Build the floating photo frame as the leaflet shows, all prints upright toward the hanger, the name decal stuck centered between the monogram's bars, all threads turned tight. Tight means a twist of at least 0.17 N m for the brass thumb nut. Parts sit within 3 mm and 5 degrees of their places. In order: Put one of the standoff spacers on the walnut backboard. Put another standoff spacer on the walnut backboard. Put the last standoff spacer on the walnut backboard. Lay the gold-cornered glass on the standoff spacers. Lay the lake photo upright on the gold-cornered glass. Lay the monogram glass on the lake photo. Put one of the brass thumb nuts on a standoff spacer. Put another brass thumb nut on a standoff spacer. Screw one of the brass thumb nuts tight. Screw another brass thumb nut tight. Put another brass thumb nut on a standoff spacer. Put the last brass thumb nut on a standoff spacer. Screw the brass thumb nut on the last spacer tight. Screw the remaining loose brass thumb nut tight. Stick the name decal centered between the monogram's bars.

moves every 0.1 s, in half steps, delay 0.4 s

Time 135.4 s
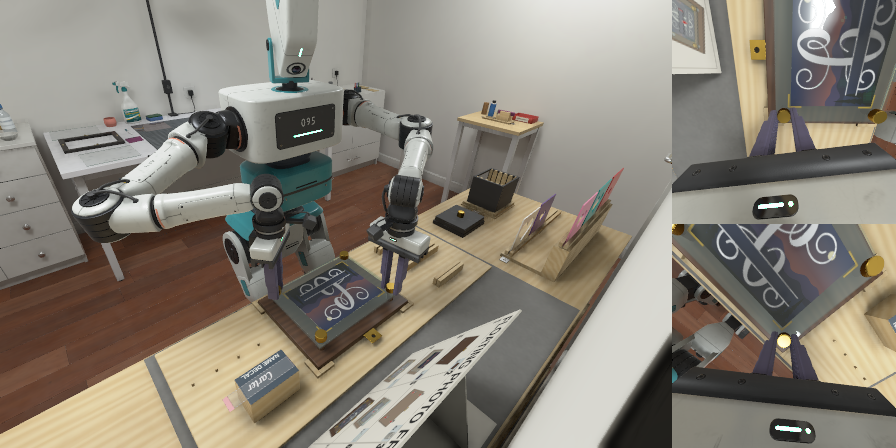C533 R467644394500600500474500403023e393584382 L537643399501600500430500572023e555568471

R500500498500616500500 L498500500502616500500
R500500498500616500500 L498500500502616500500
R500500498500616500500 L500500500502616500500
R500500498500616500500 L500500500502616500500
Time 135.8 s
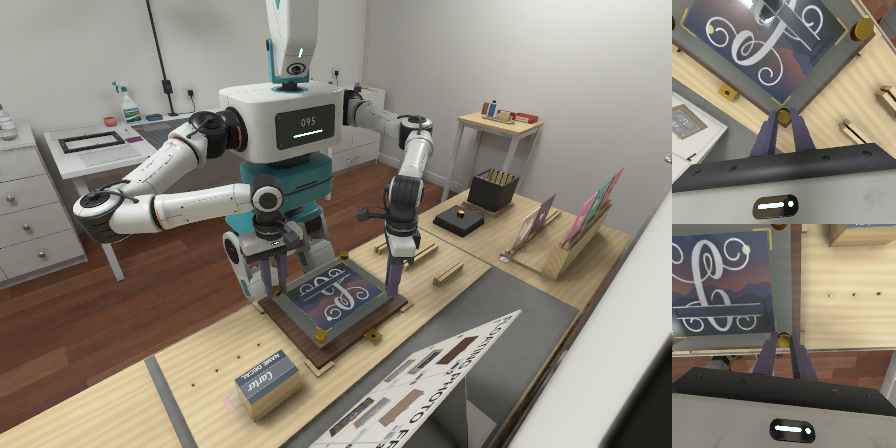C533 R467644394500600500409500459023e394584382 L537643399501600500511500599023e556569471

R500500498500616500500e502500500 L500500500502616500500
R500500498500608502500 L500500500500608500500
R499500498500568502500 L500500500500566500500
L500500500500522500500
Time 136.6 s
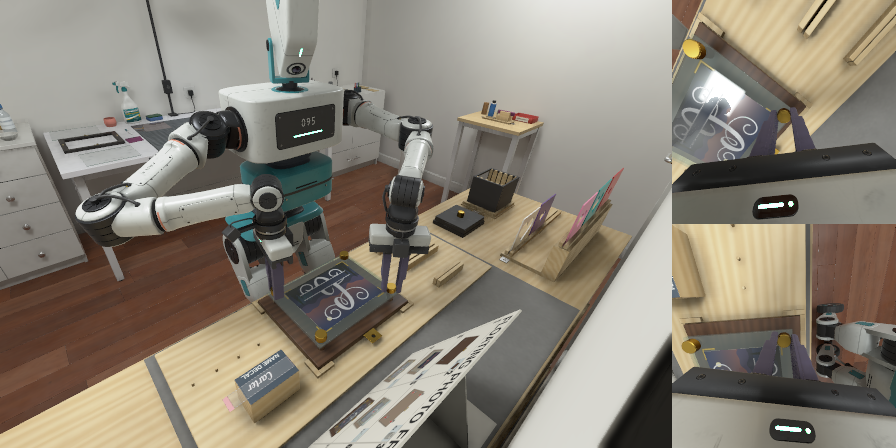C533 R467644394500600500453500588023e394586383 L537643399500600500600500496023e555569471

R498500500500496500500 L500500500500496500500
R498500500500486500500 L500500500500484500500
R498500500500446500500 L500500500500446500500
R498500500500404500500 L500500500500406500500
R500500500500386500500 L500500500500388500500
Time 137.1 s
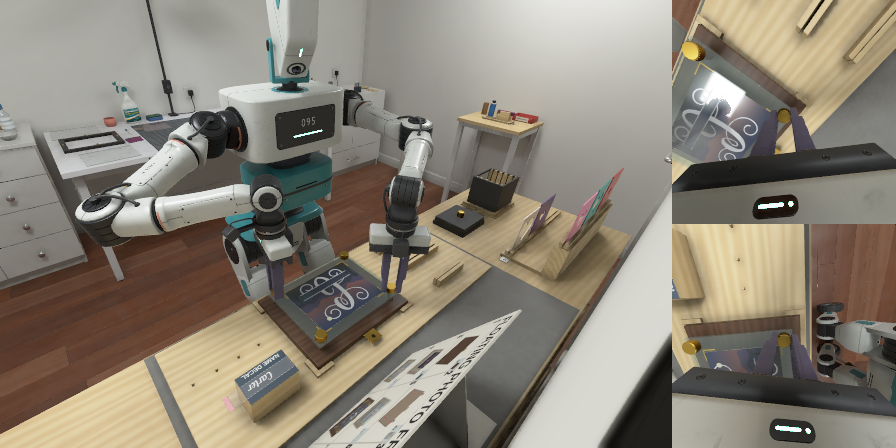C533 R467644394500600500453500588023e394586383 L537643399500600500600500495023e555569471

R502500500500384500500 L500500500500384500500
R502500500500384500500 L500500500500384500500
R500500500498384500500 L500500500500384500500
R500500500500384498500e496488499 L500500500500384500500
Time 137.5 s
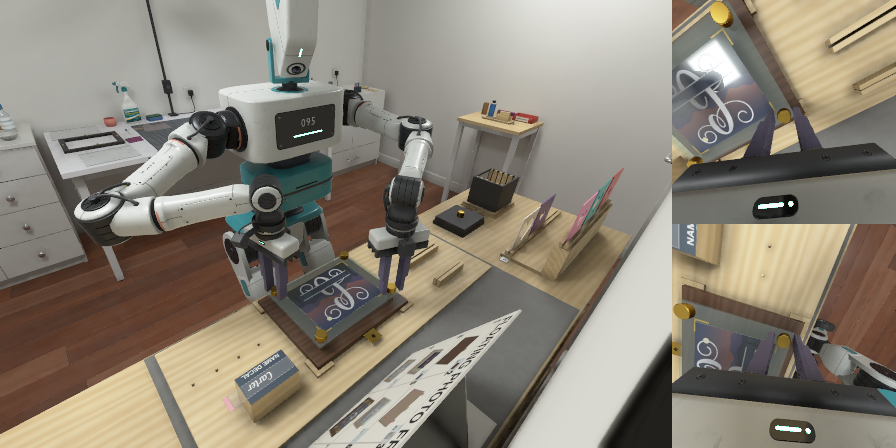C533 R467644394500600500416500555034e393586383 L537643399500600500590500544034e555569471

R500500500500384500500 L500500500500384500500
R500500500500384500500 L498500500500384498500
R500500500500384500500 L500502500500384498500
R498500500500386498500 L500500500498386500500
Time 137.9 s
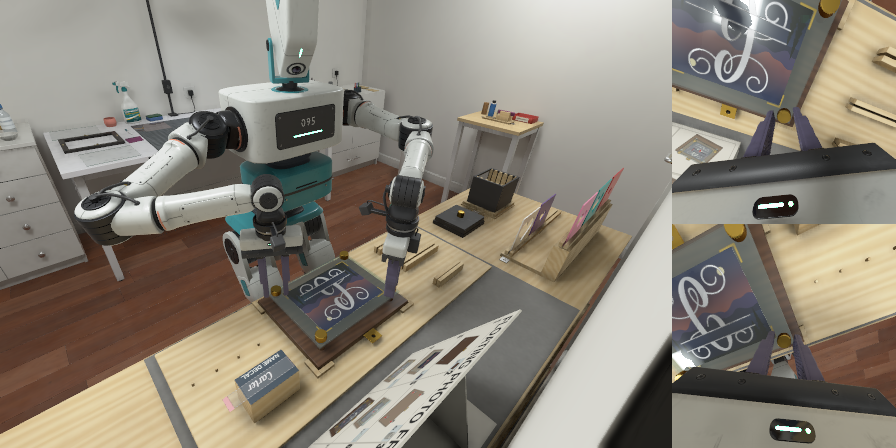C533 R467644394500600500405500470034e394585382 L537643399500600501523499597034e555569471

R500500500500384498500 L500500500498386500500
R502500500500384500500 L500500500500384500500
R500500500500384500500 L500500500500384500500
R500500500500384500500 L500500500498384500500
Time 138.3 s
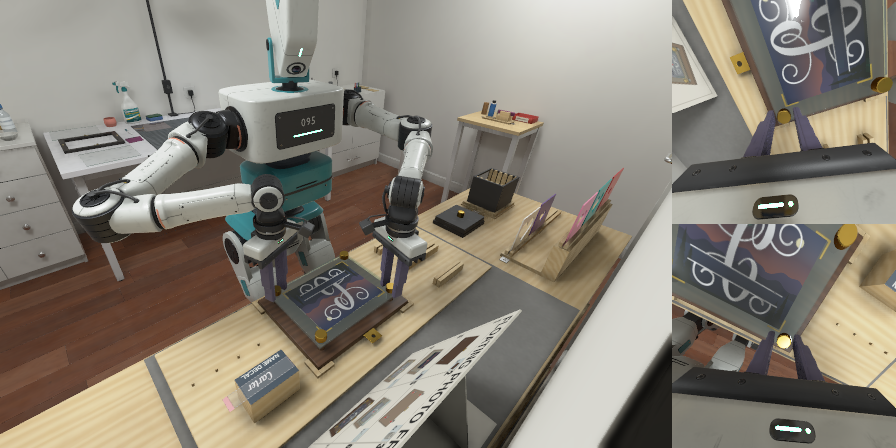C533 R467644394500600500462500407034e394584382 L537643399500600501440499580034e555569471

R500500500500384500500e499492498 L500498500499384498500
R500500500500384500500 L500500500500384500500
R500500500500386500500 L500500500500384500500
R500500500500386500500 L500500500500384500500
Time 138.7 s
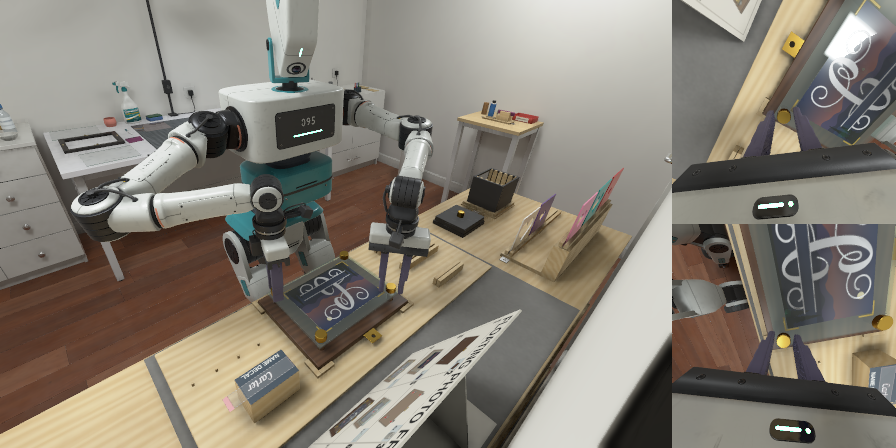C533 R467644394500600500547500412034e393583382 L537643399500600501400500504034e555569471

R500500500500384500500 L500500500500384500500
R500500500500384500500 L500500500500384500500
R500500500500384500500e500490498 L500500500500386498500e498490500
R500500500500384500500 L500500500500386498500
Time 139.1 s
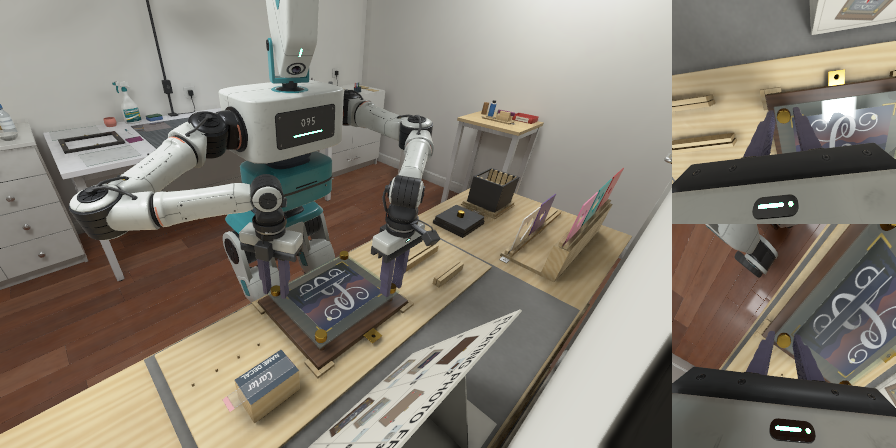C533 R467644394500600500598500480034e393582382 L537643399500600500433500426034e555568471

R500500498500384500500 L500500500500384500500
R500500500500384500500 L500500500500384500500
R500500500500394500465 L500500500500392500465
R500500500498438500500 L500500500500436500500
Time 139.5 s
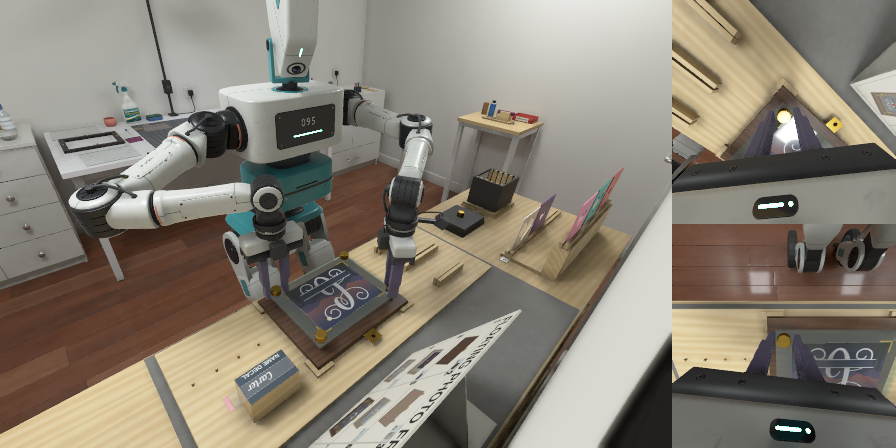C533 R467644394500600500577500563034e393581381 L537643399501600501514500401034e555567471

R500500500498492500500 L500500502500492500500
R500500500500550500500 L500500500500552500500
R500500500500594500500 L500500500500594500500
R500500500500612500500 L500500500500612500500
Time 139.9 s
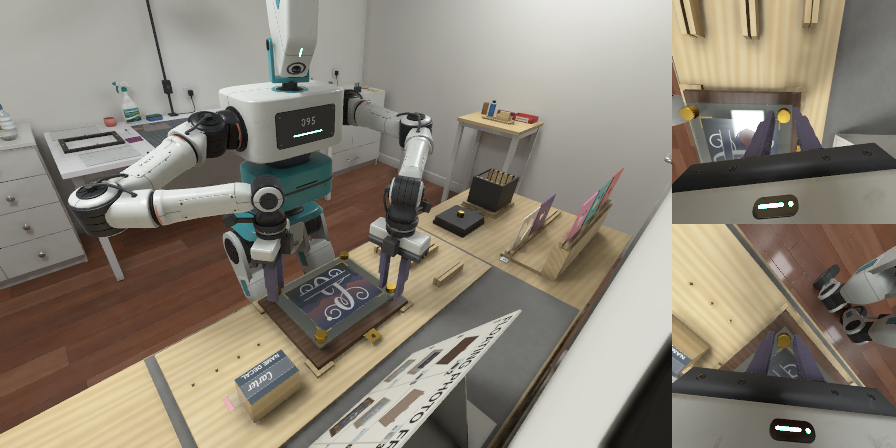C533 R467644394500600500509500600034e394580381 L537643399500600500581500442034e555566471

R500500500500616500500 L500500500500616500500
R500500500500616500500e498498500 L500500500500616500500
R500500500500616500500 L500500500502616500500
R500500500500616500500 L500500500502616500500
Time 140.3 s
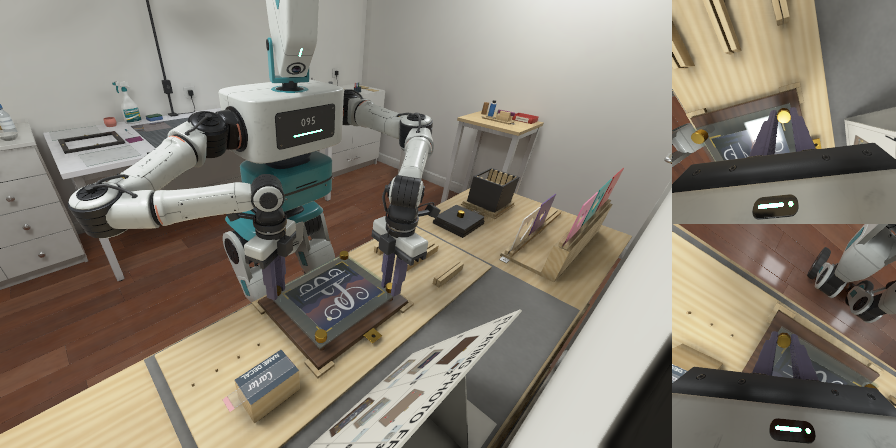C533 R467644394500600500552500586024e394581381 L537643399500600500547500412023e555567471

R500500500500616500500 L500500500500616500500
R500500500500616500500 L500500500500616500500
R500500500500616500500 L500500500500616500500
R500502500500616500500 L500500500500616500500
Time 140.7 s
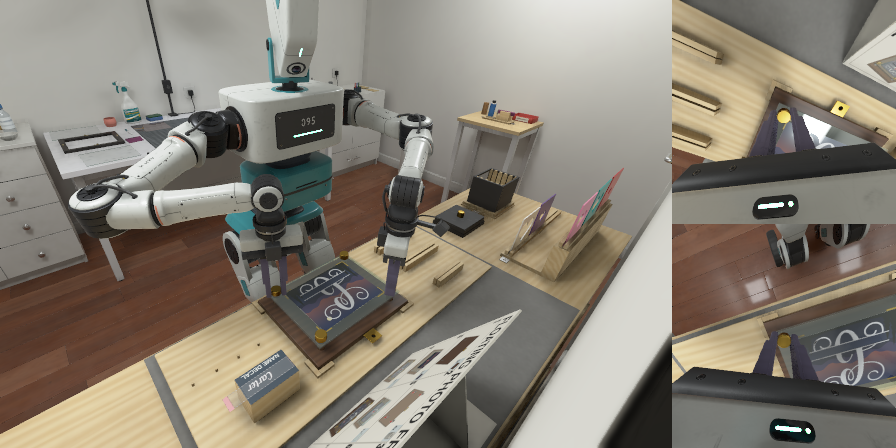C533 R467644394500600500599500514024e393581381 L537643399500600500462501408023e555567471

R500502500500616500500 L500500500502616500500
R500502500500616500500e500498500 L500500500502616500500
R500502500500616500500 L500500500500616500500
R500502500500616500500 L498500500500616500500
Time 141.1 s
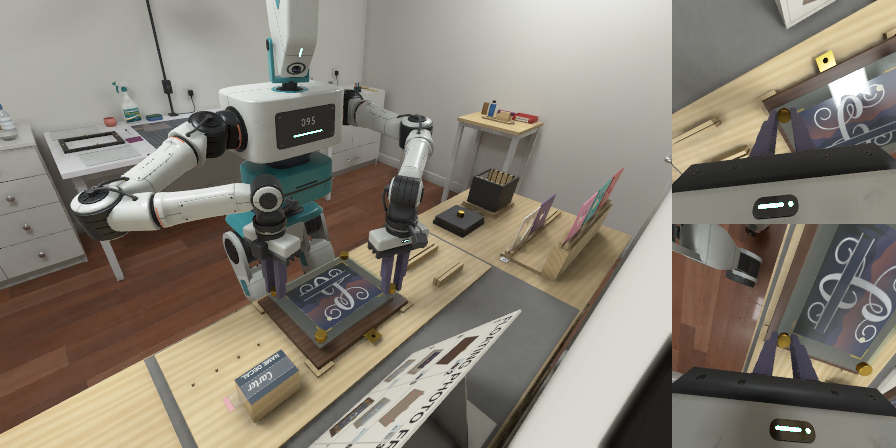C533 R467644394500600500574500433024e393582382 L537643399501600500404501471023e556568471

R500502500500616500500 L498500500502616500500
R500502500500616500500 L498500500502616500500
R500502500500616500500 L498500500501616502500
R500502500500616500500 L498500500501616502500
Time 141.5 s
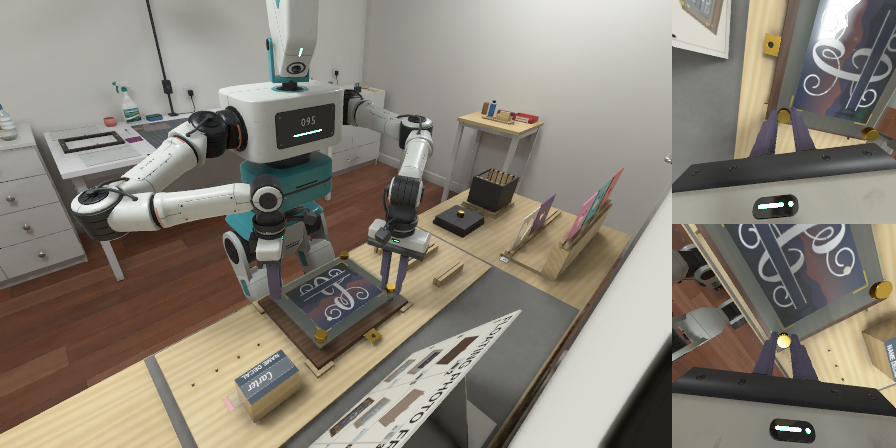C533 R467644394500600500496500400024e393583382 L537643399501600500416500555023e556568471

R500502500500616500500 L498500500502616500500
R500502500500616500500e500502500 L498500500502616500500
R500502500500616500500 L498500500502616500500
R500502500500616500500 L498500500502616500500
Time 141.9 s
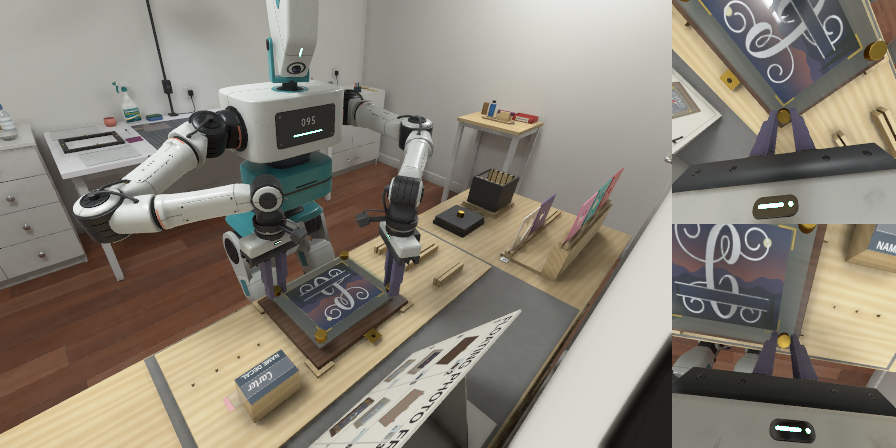C533 R467644394500600500420500440024e393584382 L537643399501600500489500599023e556569471

R500502500500616500500 L498500500502616500500
R500502500500616500500 L500500502502616500500
R500502500500608500500 L500500502500608500500
R500502500500568500500 L500500500500566500500
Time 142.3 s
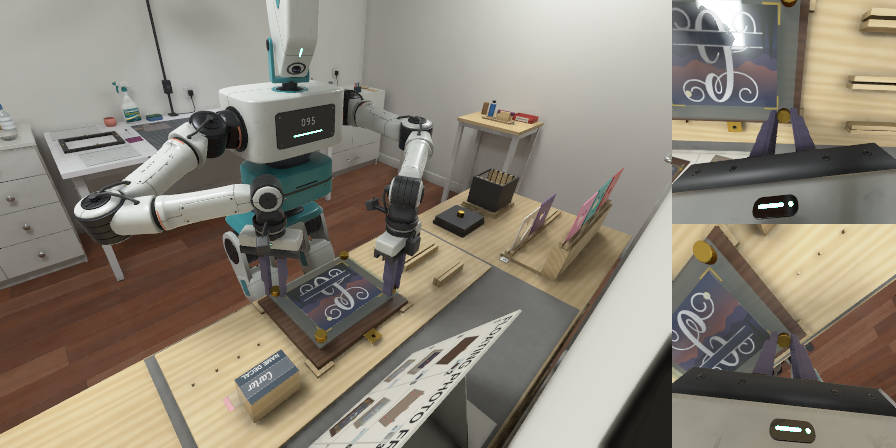C533 R467644394500600500403500523024e394585382 L537643399500600500570500571023e556569471

L500500500502522500500
hold
L500500500500500500500
hold
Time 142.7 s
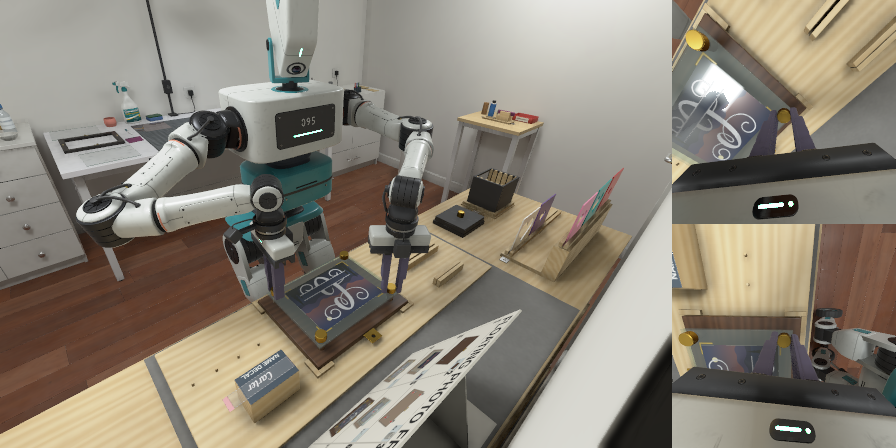C533 R467644394500600500450500586024e394587383 L537643399500600500600500499023e556569471

hold
R500502500500496500510 L500500500500496500510
R500502500500486500500 L500500500500486500500
R500502500500448500500 L500500500500448500500
R500502500500408500500e497488497 L500500500500410500500
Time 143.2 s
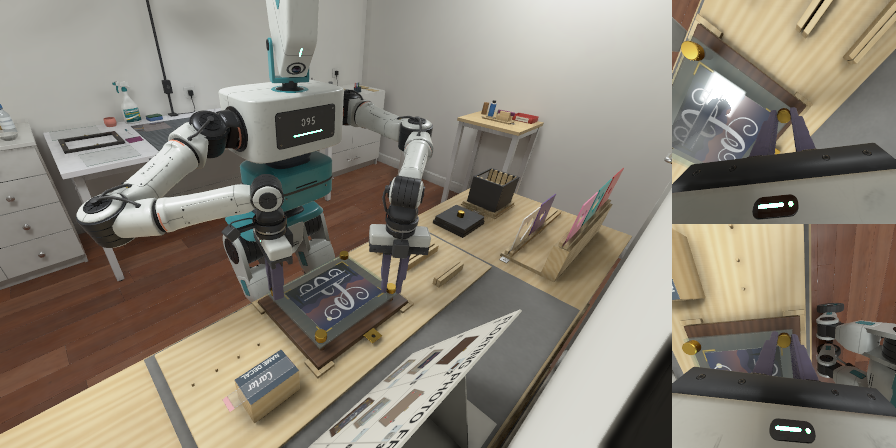C533 R467644394500600500453500588024e394587383 L537643399500600500600500495023e555569471

R500502500500390500500 L500500500500392500500
R500502500500388500500 L500500500500390500500
R500502500500388500500 L500500500500390500500
R500502500500388500500 L500500500500390498500
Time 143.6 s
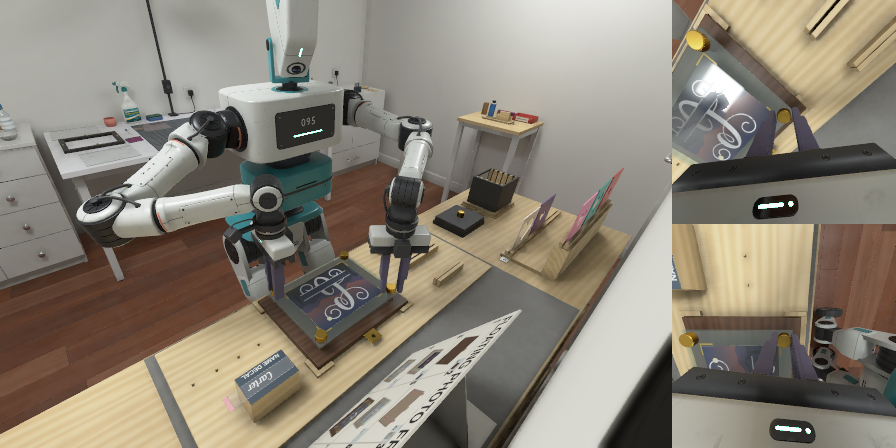C533 R467644394500600500439500579025e394587383 L537643399500600500599500513033e555569471

R500502498500390500500 L500500500500390498500
R500502500500390500500 L500500500498390500500
R498502501500388500500 L500502500498388500500
R500502500500388500500 L500500500500388500500
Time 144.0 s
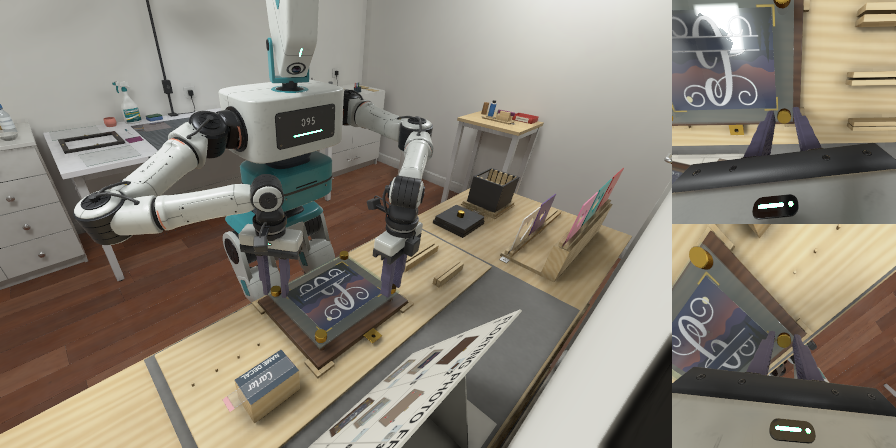C533 R467644394500600500400500507034e394585382 L537643399500600501558500582033e555569471

R500502500500390500500 L500500500500390500500
R498502500500390500500 L500500500500390500500
R498502500500388500500e494490499 L500500500498390500500
R498502500500388500500 L500500500498390500500
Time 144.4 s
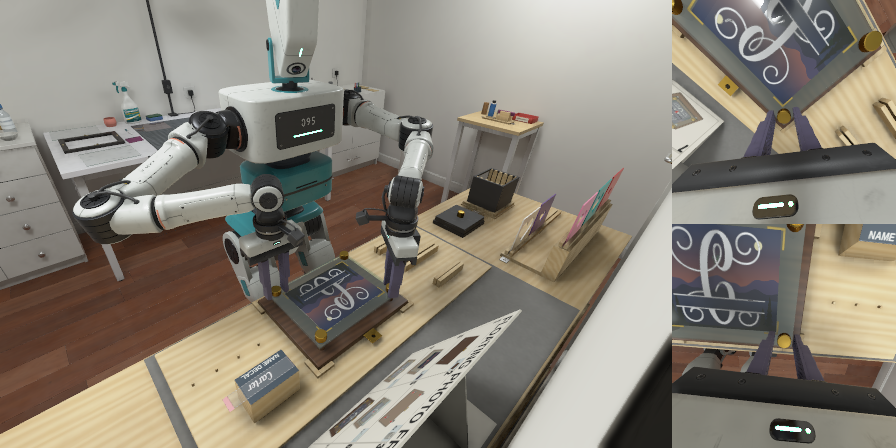C533 R467644394500600500428500431034e393584382 L537644399501600500477500597033e555569471

R500502500500390500500 L500500500500390500500
R500502502500390500500 L500500500500390500500
R498502500500390500500 L500500500500390500500
R498502500500388500500 L500500500500390500500
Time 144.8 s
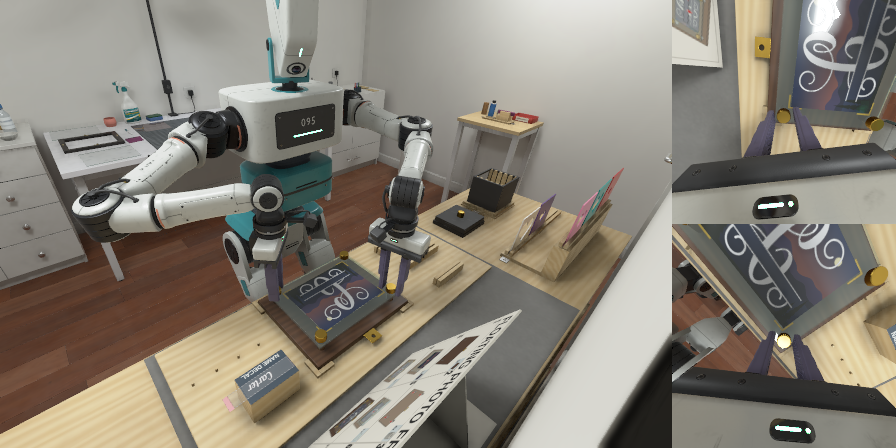C533 R467644394500600500504500400034e393583382 L537643399500600500412500548033e555569471

R500502500500388500500 L500500500500390500500
R500502498500390500500 L500500498500390498500e497488497
R500502498500390500500e500490498 L500500498500388498500
R500502498500388500500 L499500498500388500500
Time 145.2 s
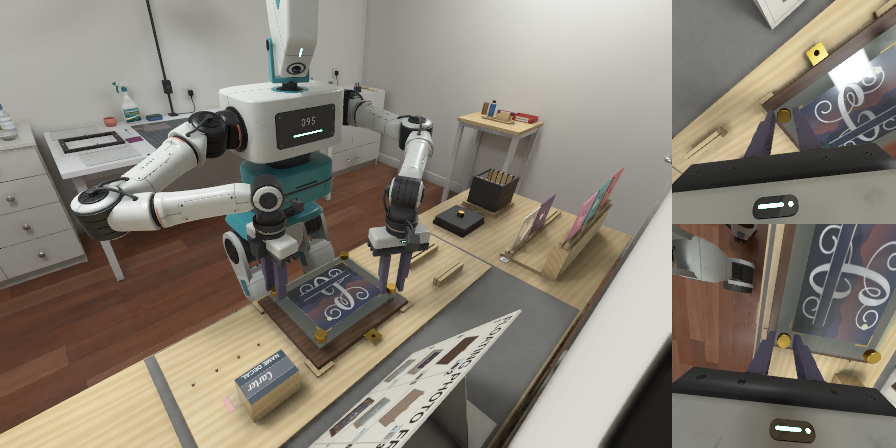C533 R467644394500600500577500436034e393582382 L537643399500600500406500467033e556569471

R502502500500388500500 L500502500500390500500
R502502500500390500500 L500502502500390500500
R500502500500390500500 L500500500500390500500
R498502500500398500466 L500500500500398498466
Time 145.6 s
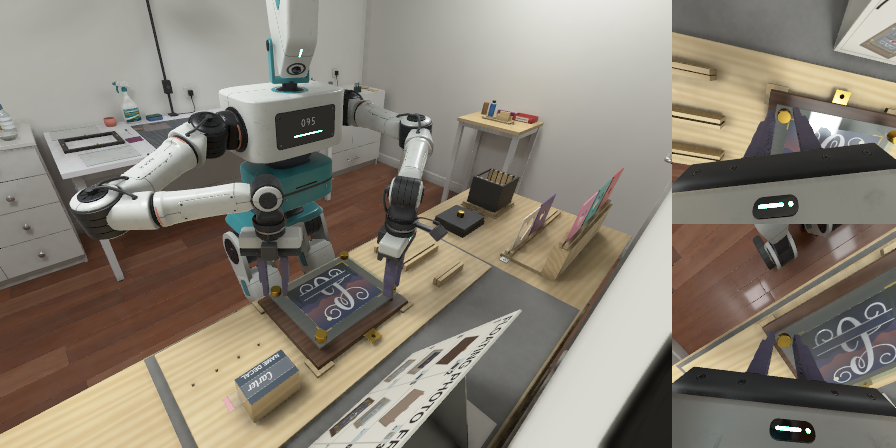C533 R467644394500600500599500515033e393581382 L537643399501600501462501408033e555567471

R502502499500440500500 L500500500500440498500
R502502499500492500500 L500500500500492500500
R502502500500548500500 L500500500500550502500
R502502500500592500500 L500500500500594500500
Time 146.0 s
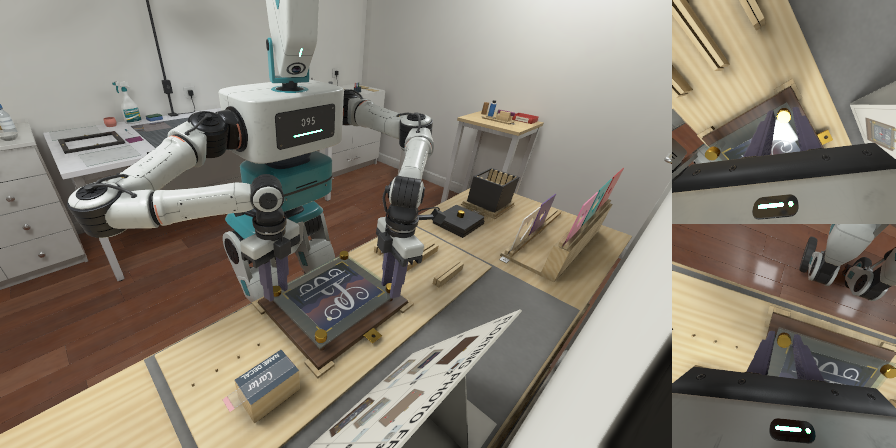C533 R467644394500600500555500584034e393580381 L537644399500600500543500410033e555567471

R502502499500612500500 L500500500500612500500
R502502499500618500500e498500500 L500500500502614500500
R500502498500618500500 L500500500502614500500
R500502498500616500500 L500500500500614500500
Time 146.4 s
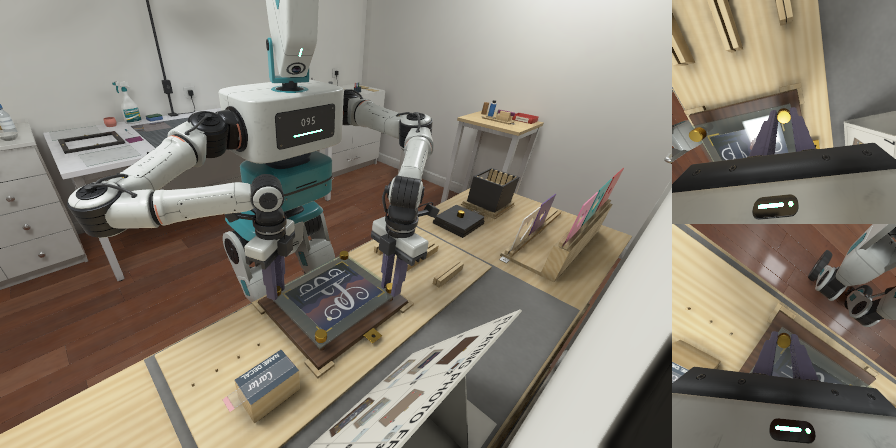C533 R467644394500600500545500589024e393580381 L537644399500600500552500415023e555566471

R500502498500616500500 L500500500500612500500
R500502498500616500500 L500500500502612500500
R500502498500616500500 L500500500502614500500
R500502498500616500500 L500500500500614500500
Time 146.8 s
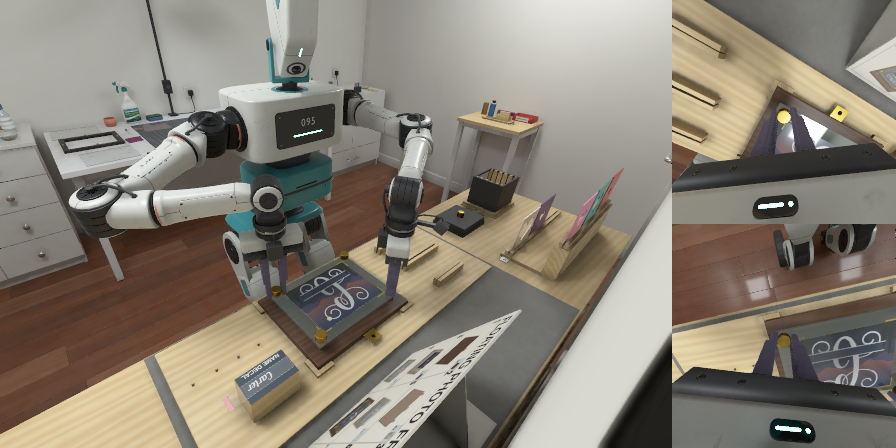C533 R467644394500600500597500525024e393581381 L537644399500600500470500405023e555567471

R500502498500616500500 L500500500500614500500
R500502500500616500500e500500500 L500500500502614500500
R500502500500614500500 L500500500502614500500
R500502500500614500500 L500500500500614500500
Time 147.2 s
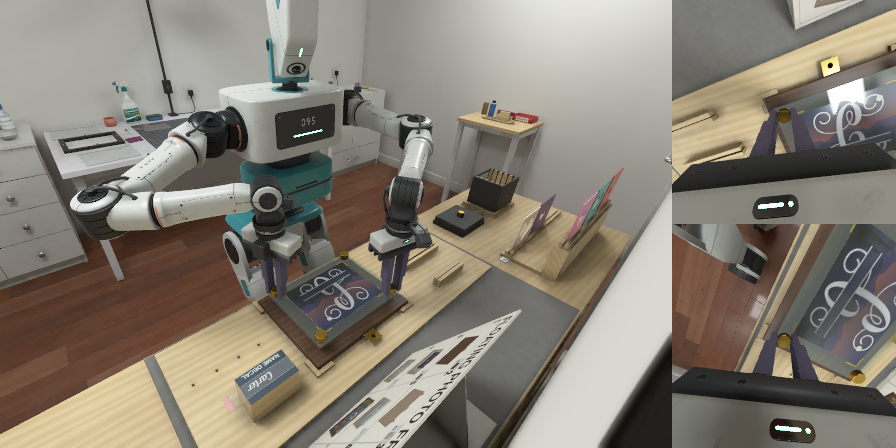C533 R467644394500600500582500442024e393582382 L537644399500600500408500461023e555568471

R500502500500614500500 L500498500500614502500
R500502500500614500500 L498498500502614500500
R500502500502616500500 L498500500502616500500
R500502500502618500500 L500500500500618500500
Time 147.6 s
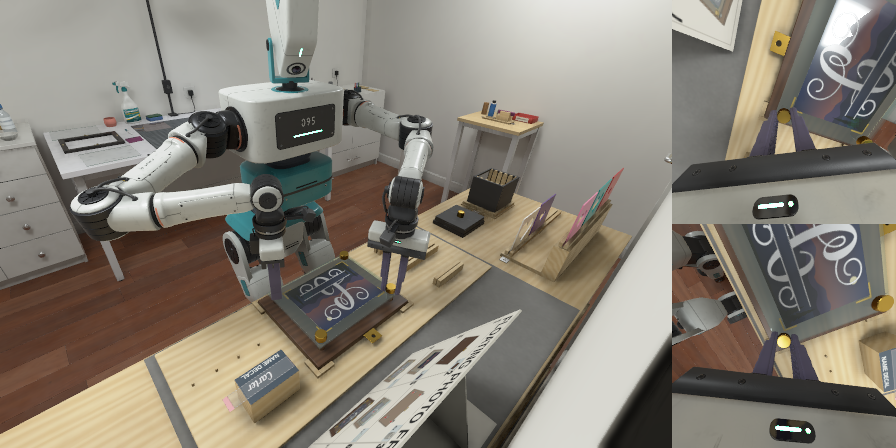C533 R467644394500600500508500400024e393583382 L537644399501600501410500544023e555568471

R500502502500616500500 L502500500500616500500
R500502502500614500500e500500500 L500500500502614500500
R500502502500616500500 L498500500502616500500
R500502500500618500500 L500500500500616500500
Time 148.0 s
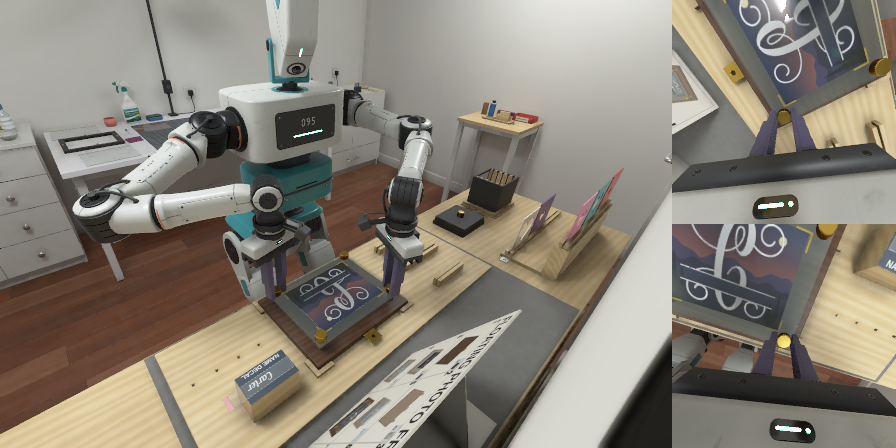C533 R467644394500600500430500429025e393584382 L537644399501600500475500597024e555569471

R500502500502616500500 L500500500500616500500
R500502500500612500500 L500500500502612500500
R500502500500592500500 L500500500502592500500
R500502500500566500500 L500500500500566500500
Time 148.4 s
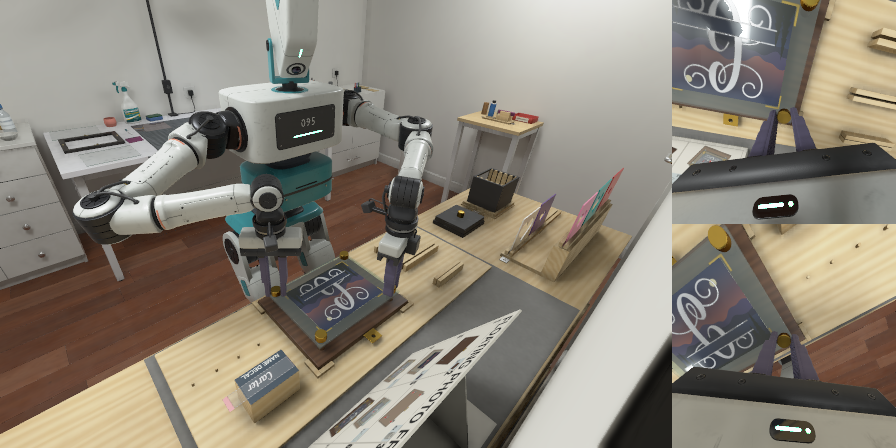C533 R467644394500600499400500507025e394585382 L537644399500600500557499582024e555569471

R500502500500542500500 L500500500500542500500
R500502500500526500500 L500500500500526500500
L500500500500514500500
R500502500500504500500
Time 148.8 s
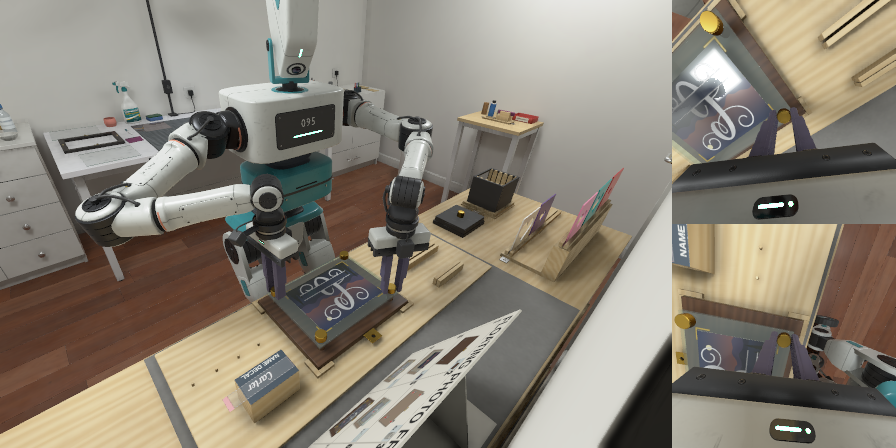C533 R467644394500600500435500576025e394587383 L537643399500600501599500517024e555569471

hold
hold
R500500500
hold
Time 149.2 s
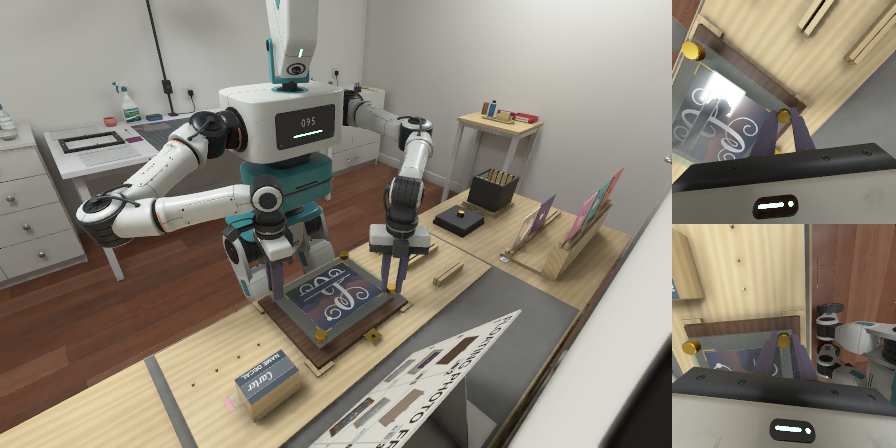C533 R467644394500600500453500588024e394587383 L537643399500600500600500495023e556569471

hold
hold
R500500500500500500514 L500500500500500500515
hold
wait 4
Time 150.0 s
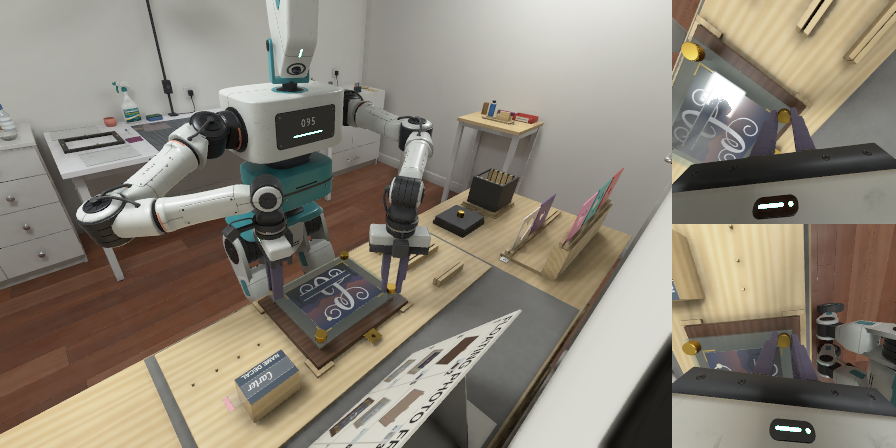C533 R467644394500600500454500589024e394587383 L537643399500600500600500495023e556569471

hold
Re503520505
Re506536510
Re509542513
Re509544514
Re511546515
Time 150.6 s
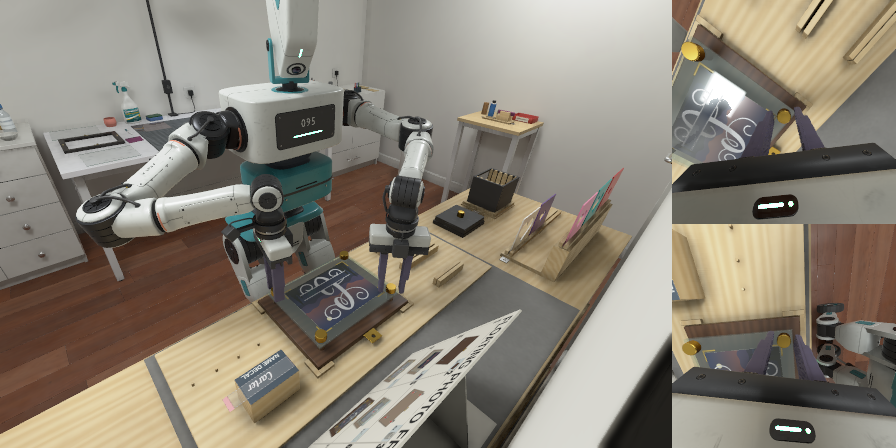C533 R467644394500600500454500589038e394587383 L537643399500600500600500495038e556569471

Re511540515
hold
hold
hold
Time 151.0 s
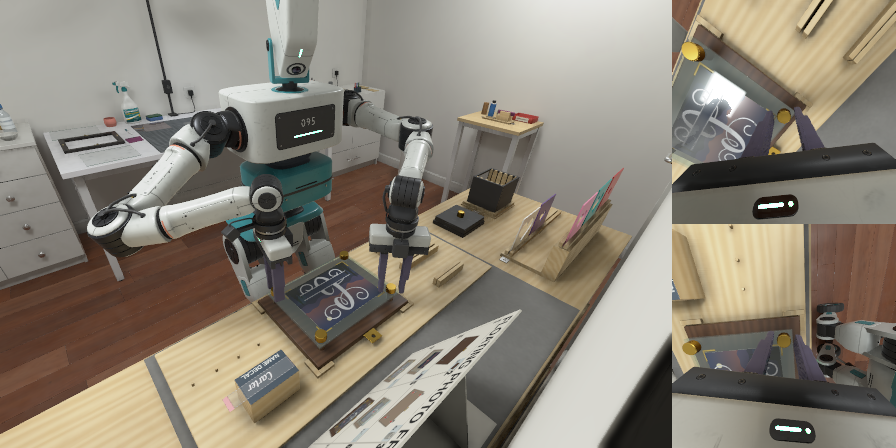C533 R467644394500600500453500589038e395596385 L537643399500600500600500495038e556569471

hold
R500478500500476500500e497470485 L498478500500476500500
R501462494501454494500e484442480 L495458505497448503490
R500474465506458477500e429434504 L480458524491436520500
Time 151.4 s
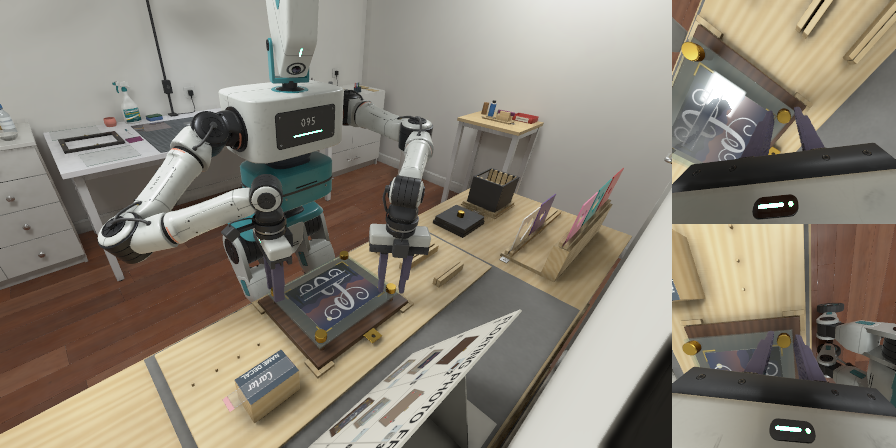C533 R467644394500600500454500589038e396601387 L537643399500600500600500495038e556569471

R497498436510472459496e385428534 L465470545484432539478
R498512415511482447500e374412552 L455480559479432553500
R498516407508490440494 L452482564479436561469
R497514403504494439500 L452484564483440564500
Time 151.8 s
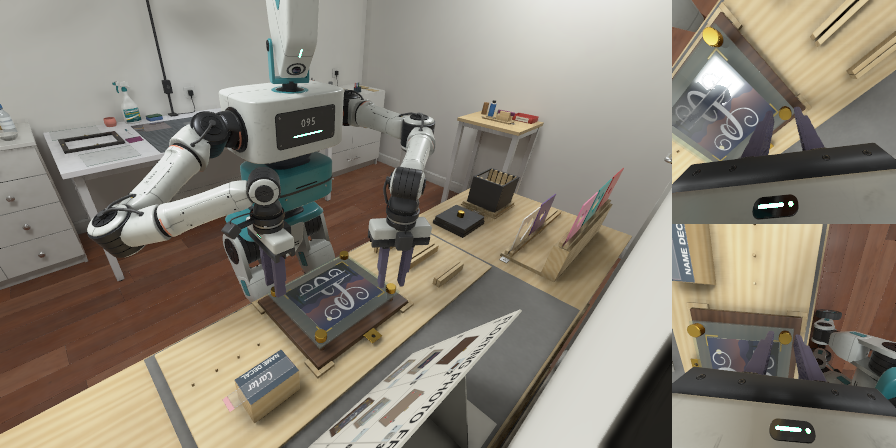C533 R467639393504600501436502577038e395594385 L536638400497600498598503520038e557567472

R493512402502496441500 L453484561487444563495
R486508404499500444500 L464486547497446557500
R481506407496502448500 L476490533510446552500
R477502408494502447500 L483494521525442549500
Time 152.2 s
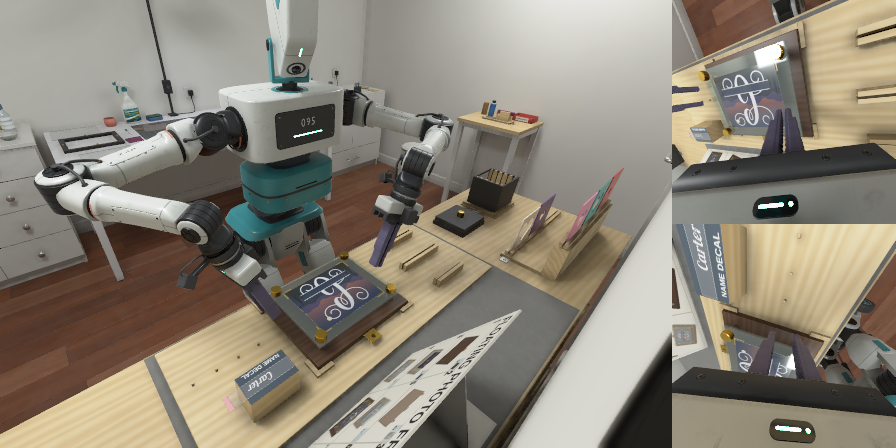C533 R467642375541591512431522569032e371576394 L527633413466590474568543559005e577573495

R471496405493502443500 L492498508540436547500
R468490404491504442500 L497500503547434544500
R467488408488508446500 L500500500546440540500e504486501
R462484392486516454500 L500502498543446535500
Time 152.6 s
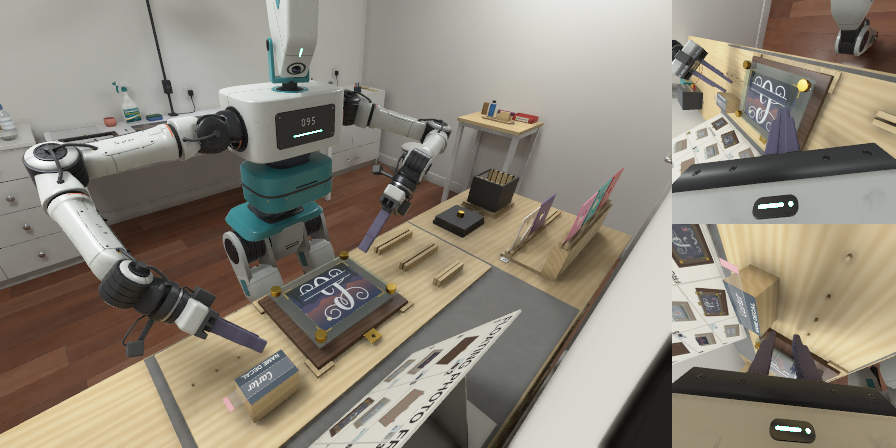C533 R464643355574566512445548568032e367568397 L520630422448573455516559579000e585583519

R472496421476510461500 L499502496540450532500
R478492445456502469500 L500500500534454529500
R487494468433496480500 L501500502522470520500
R497500487416492490500 L500500500508488508500
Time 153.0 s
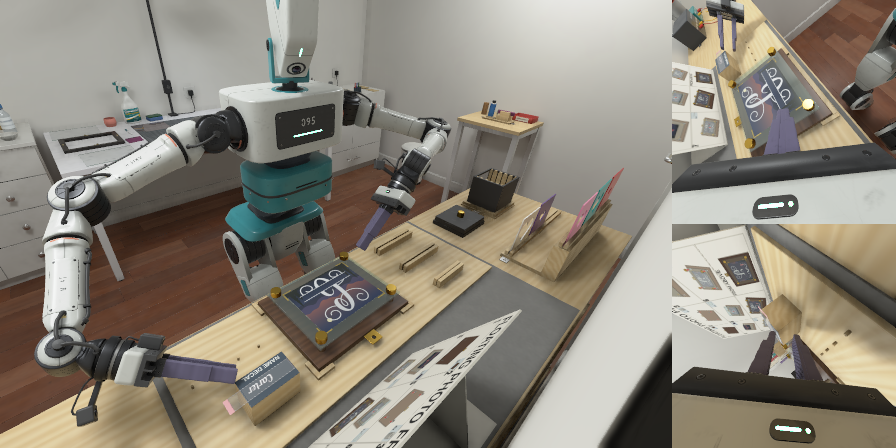C533 R456641336595531508471570565032e372585395 L519630423447571454460527588000e585582523

R502500499417490496500
R502498500430492500500
R502500500457496500500
R500500500484498500500
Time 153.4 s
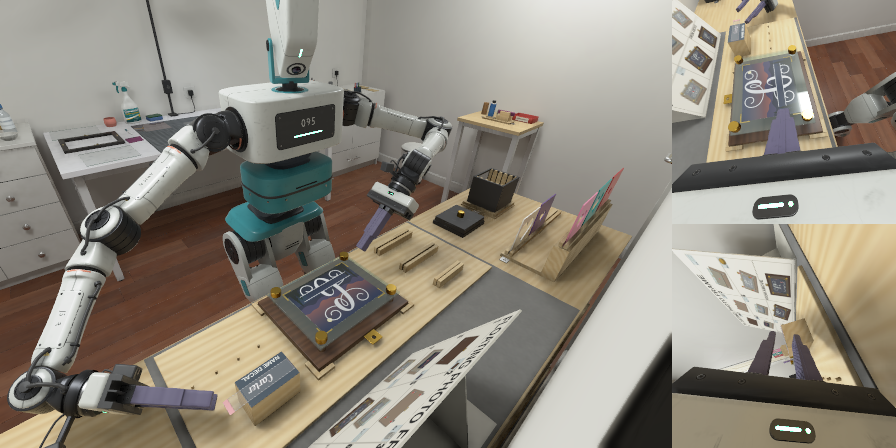C533 R452640326599512502488594533032e385600393 L519630422447571454435500576000e585581522

hold
hold
R513498497
R528494496
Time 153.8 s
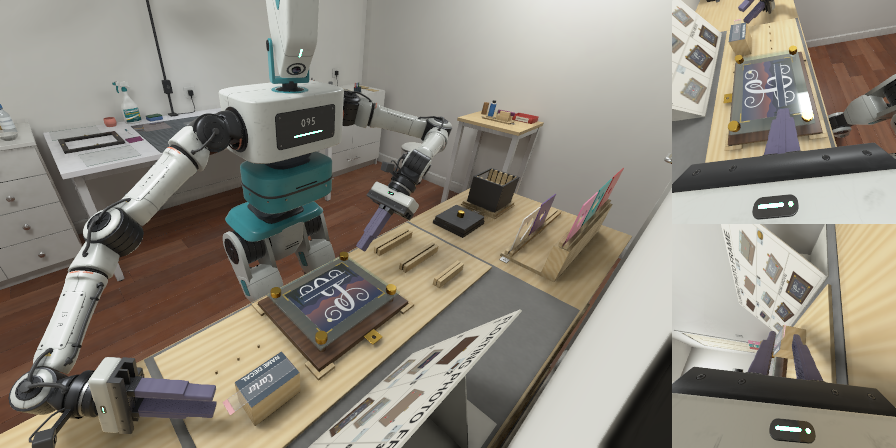C533 R452640326599512502489599490032e385601393 L519630422447571454434500575000e585581522

R535496498
R537500499
R533504500
R527504500
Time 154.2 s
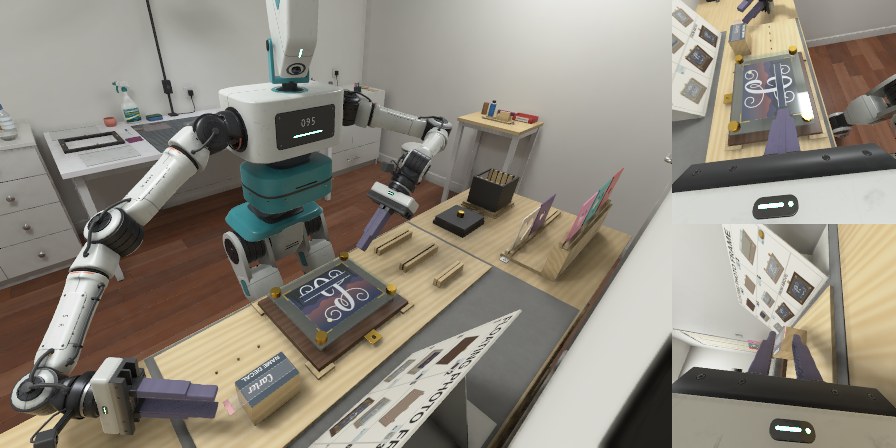C533 R454639325599512502489599490032e386602393 L519630422447571454434500576000e585581522

R515502499
hold
R500500500
R500500502500500500468
